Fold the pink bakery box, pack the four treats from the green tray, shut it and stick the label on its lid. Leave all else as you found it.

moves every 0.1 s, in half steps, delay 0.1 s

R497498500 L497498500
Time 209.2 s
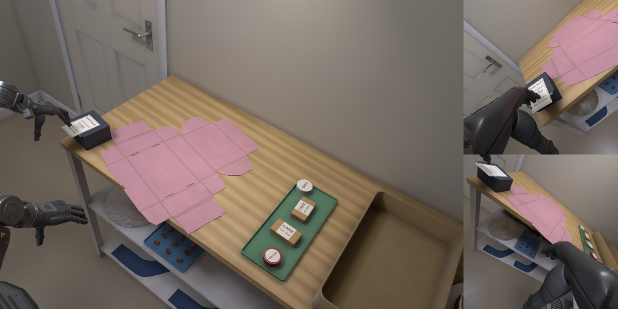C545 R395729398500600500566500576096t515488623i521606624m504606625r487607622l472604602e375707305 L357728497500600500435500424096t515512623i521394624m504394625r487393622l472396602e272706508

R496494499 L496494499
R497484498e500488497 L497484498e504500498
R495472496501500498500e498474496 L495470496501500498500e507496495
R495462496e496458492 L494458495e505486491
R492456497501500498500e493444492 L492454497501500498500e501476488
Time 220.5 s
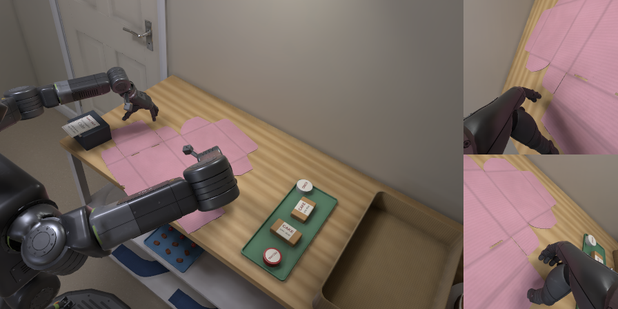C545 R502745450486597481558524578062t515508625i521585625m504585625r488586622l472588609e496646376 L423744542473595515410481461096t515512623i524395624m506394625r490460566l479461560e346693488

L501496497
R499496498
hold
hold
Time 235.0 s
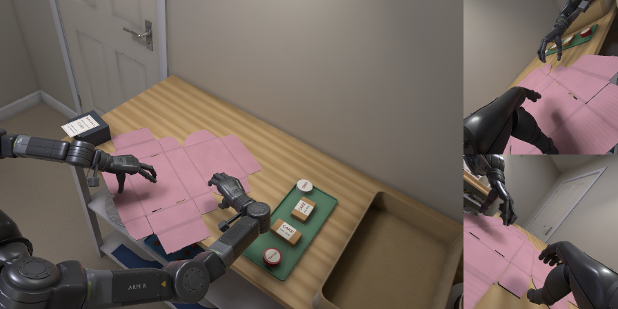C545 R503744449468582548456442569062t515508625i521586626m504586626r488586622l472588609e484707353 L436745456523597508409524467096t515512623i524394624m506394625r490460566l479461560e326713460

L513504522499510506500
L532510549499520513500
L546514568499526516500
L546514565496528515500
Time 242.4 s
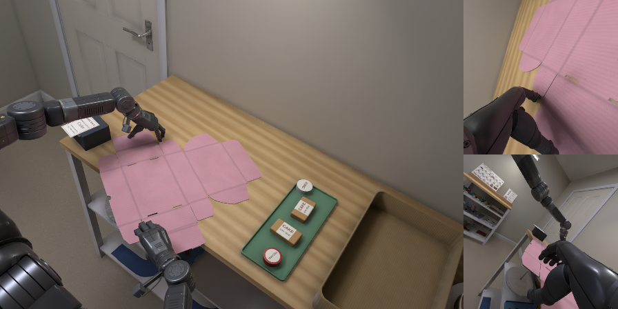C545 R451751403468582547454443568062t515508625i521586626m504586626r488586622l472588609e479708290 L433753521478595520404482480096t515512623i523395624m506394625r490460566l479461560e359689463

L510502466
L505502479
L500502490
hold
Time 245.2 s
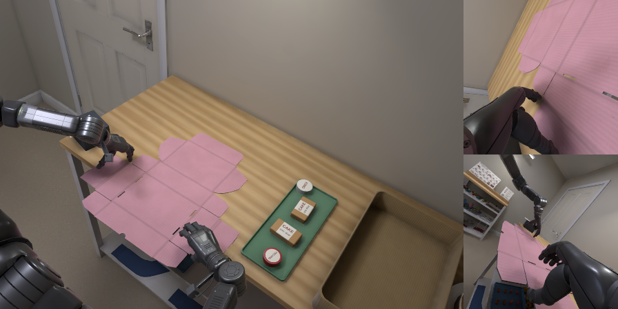C545 R484747403468582547454443568062t515508625i521586626m504586626r488586622l472588609e482708297 L412748486475597508422485440096t515512623i524397625m506394625r490460566l479461560e326687470

R523466584 L552474424501524463500i500498500
R536486621e517532628 L561494406500526458500e490528493
R543496634e514522644 L564498406500526458500i500499500e496534491
R542500636e505510653 L562498405499528457500e501542487
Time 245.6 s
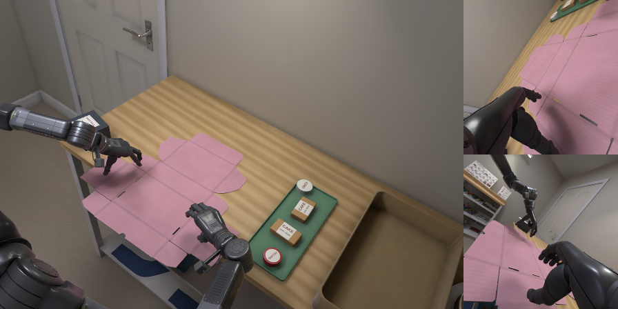C545 R490743423467582547454443568062t515508625i521586626m504586626r488586622l472588609e485713317 L424745470502599511412507454096t515512623i524395625m506394625r490460566l479461560e324692469

R541498630e497498656 L557498408500526458500e503550483
R536498617e491484646 L536498440500516473500
R533498602e484470641 L514498471
R526500582e480462624
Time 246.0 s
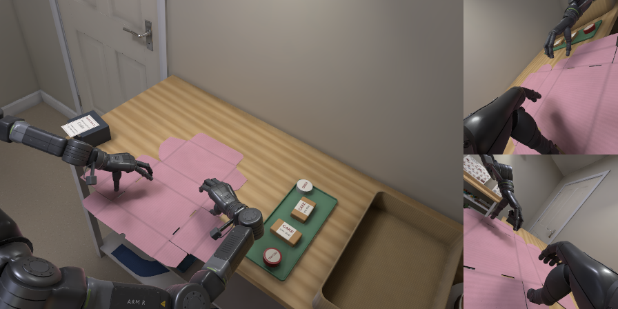C545 R498743447467582547454443568062t515508625i521586626m504586626r488586622l472588609e484710347 L433745457522597509410524465096t515512623i524394624m506394625r490460566l479461560e324699467

R513498550e487472578 L497498500499500498500
R504500517
hold
hold
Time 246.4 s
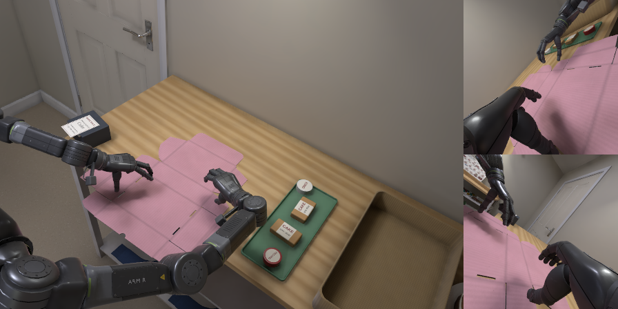C545 R500743453468582547454443568062t515508625i521586626m504586626r488586622l472588609e483706357 L433745457523597509410524465096t515512623i524394624m506394625r490460566l479461560e324699467

hold
hold
hold
L501500502
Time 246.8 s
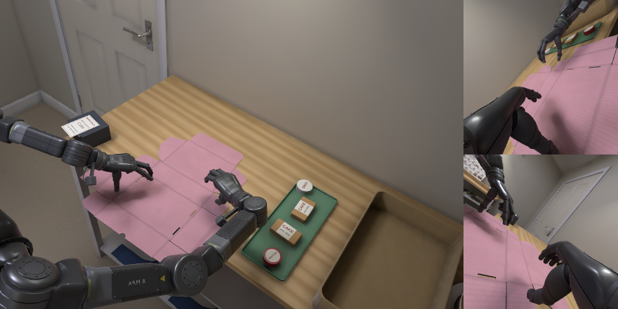C545 R500744453468582547454443568062t515508625i521586626m504586626r488586622l472588609e483707357 L433745457523597509410524465096t515512623i524394624m506394625r490460566l479461560e324699467

hold
hold
hold
hold
B500494500
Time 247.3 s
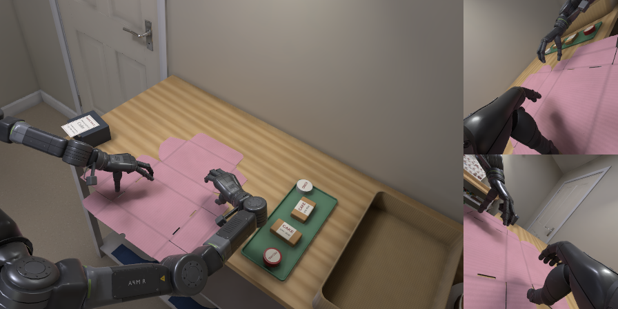C545 R500744453468582547454443568062t515508625i521586626m504586626r488586622l472588609e483707357 L433745457523597509410524465096t515512623i524394624m506394625r490460566l479461560e324699467

B500482500
R500498497 B500469499
B499464499
B499470499
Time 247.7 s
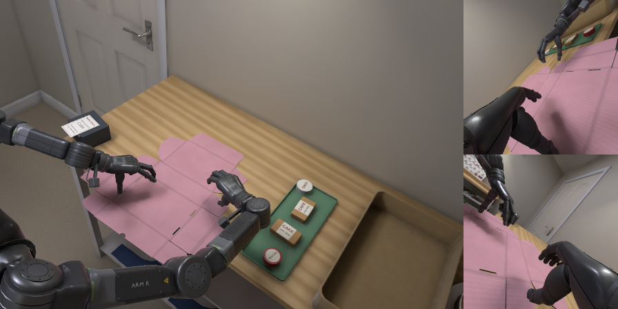C545 R506743448468582547454443568062t515508625i521586626m504586626r488586622l472588609e491707350 L440745453523597508410524465096t515512623i524394624m506394625r490460566l479461560e333699461

B500484500
hold
hold
hold
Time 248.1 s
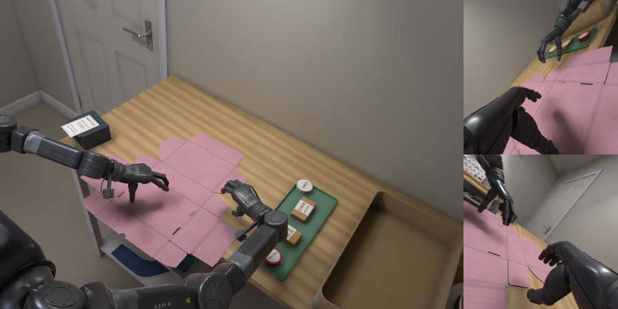C545 R513744444468582547454443568062t515508625i521586626m504586626r488586622l472588609e494707348 L446745448522597509410524465096t515512623i524394624m506394625r490460566l479461560e335698458

hold
hold
hold
hold
